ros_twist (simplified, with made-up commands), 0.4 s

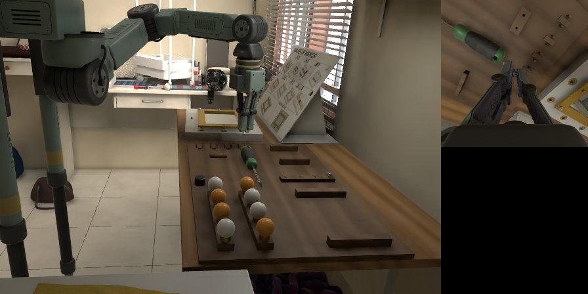R 630 92 92, 1 0 -100, -58 82 -1, 7. Base. Camera 492 -881 366, 7 94 -33, 100 -6 5

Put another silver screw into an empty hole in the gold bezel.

twist: {linear: {x: -0.090, y: 0.134, z: 0.000}, angular: {x: -0.01, y: 0.01, z: 1.45}}
gripper: {position: 0.000}
cmd_vel: {linear: {x: 0.000, y: 0.000}, angular: {z: 0.000}}
